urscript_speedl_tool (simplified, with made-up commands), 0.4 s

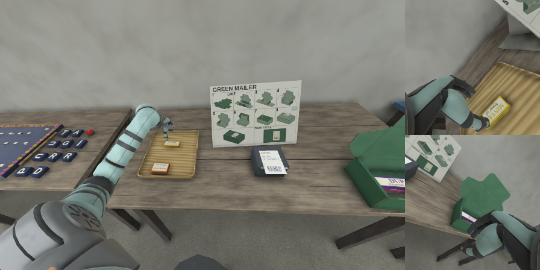R 485 403 74, 8 99 12, 56 -14 82, 22, tips 13 22 104, 18 57 105, 4 57 105. L -203 483 541, 0 100 0, -13 0 -99, 53, tips 13 -6 105, 18 -72 106, 3 -72 105. Base. Head 31 36. Camera 1358, -5 68 73, 100 7 0

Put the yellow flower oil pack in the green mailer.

right: speedl(in_tool([0.000, 0.000, 0.000, 0.00, 0.00, 0.00]), a=5)
right: rq_move(186)
right: set_thumb([0.000, 0.000, 0.000])
right: set_index([0.000, 0.000, 0.000])
right: set_middle([0.000, 0.000, 0.000])
left: speedl(in_tool([0.000, 0.000, 0.056, 0.00, 0.00, 0.00]), a=5)
left: rq_move(85)
left: set_thumb([0.000, 0.000, 0.000])
left: set_index([0.000, 0.000, 0.000])
left: set_middle([0.000, 0.000, 0.000])
set_base([0.000, 0.000, 0.000])
set_head([0.00, 0.00])
